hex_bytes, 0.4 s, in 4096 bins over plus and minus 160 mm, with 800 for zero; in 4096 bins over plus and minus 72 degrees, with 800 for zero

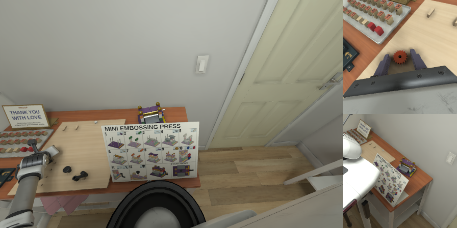R -700 628 300, -60 62 50, 64 0 77, 55. Base. Head -15 46. Camera 654, 0 72 70, 100 0 0

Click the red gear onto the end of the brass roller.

800800800800800800CCE800800800800800
